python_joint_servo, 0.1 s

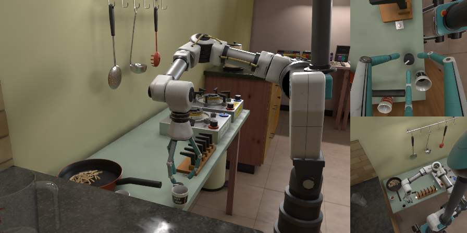R joints 110 7 -109 99 -79 72 130, 413 119 834, 0 -1 -100, -75 67 0, 55, tips 0 -34 199, 29 17 199, -30 17 200. Torso joints 263. Camera 142 1017 1357, 29 -90 -31, -95 -31 1
arm.servo_j([1.923, 0.121, -1.894, 1.724, -1.374, 1.261, 2.263])
arm.gripper.move(0.055)
arm.move_thumb(0.000, -0.034, 0.199)
arm.move_index(0.029, 0.017, 0.199)
arm.move_middle(-0.030, 0.017, 0.200)
torso.move(0.263)

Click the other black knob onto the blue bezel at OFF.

arm.servo_j([1.906, 0.102, -1.904, 1.713, -1.394, 1.242, 2.277])
arm.move_index(0.029, 0.017, 0.198)
arm.move_middle(-0.030, 0.017, 0.199)
